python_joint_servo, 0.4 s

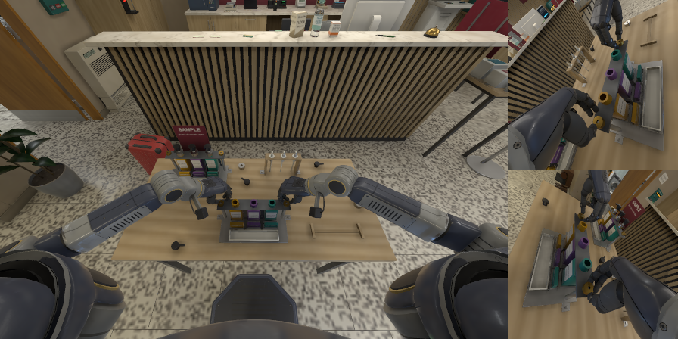R joints 66 65 -106 109 71 -48 -16, 410 -127 143, 0 1 -100, 50 87 1, 7, tips 10 36 123, 22 63 126, 5 52 121, -10 42 56, -22 42 51. L joints 69 60 -105 114 55 -53 2, 409 125 149, 1 0 -100, -67 75 0, 19, tips 6 -35 120, 24 -69 125, 6 -68 126, -10 -40 65, -22 -39 58. Torso joints 652. Base. Head 0 52. Camera 112 -2 726, 61 0 -79, 0 -100 0
right.servo_j([1.147, 1.139, -1.851, 1.905, 1.236, -0.833, -0.279])
right.gripper.move(0.007)
right.move_thumb(0.010, 0.036, 0.123)
right.move_index(0.022, 0.063, 0.126)
right.move_middle(0.005, 0.052, 0.121)
right.move_ring(-0.010, 0.042, 0.056)
right.move_little(-0.022, 0.042, 0.051)
left.servo_j([1.198, 1.042, -1.836, 1.996, 0.956, -0.920, 0.035])
left.gripper.move(0.019)
left.move_thumb(0.006, -0.035, 0.120)
left.move_index(0.024, -0.069, 0.125)
left.move_middle(0.006, -0.068, 0.126)
left.move_ring(-0.010, -0.040, 0.065)
left.move_little(-0.022, -0.039, 0.058)
torso.move(0.652)
base.move(0.000, 0.000, 0.000)
head.move(0.001, 0.907)

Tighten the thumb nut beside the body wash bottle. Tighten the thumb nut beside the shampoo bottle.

right.servo_j([1.142, 1.143, -1.850, 1.919, 1.231, -0.843, -0.260])
right.gripper.move(0.000)
right.move_thumb(0.029, 0.065, 0.108)
right.move_index(0.019, 0.039, 0.115)
right.move_middle(0.005, 0.053, 0.121)
right.move_ring(-0.010, 0.043, 0.056)
right.move_little(-0.021, 0.042, 0.051)
left.servo_j([1.245, 0.836, -1.877, 2.098, 0.481, -1.141, 0.526])
left.gripper.move(0.033)
left.move_thumb(0.016, -0.022, 0.125)
left.move_index(0.024, -0.068, 0.125)
left.move_ring(-0.010, -0.040, 0.066)
left.move_little(-0.021, -0.040, 0.058)
torso.move(0.650)
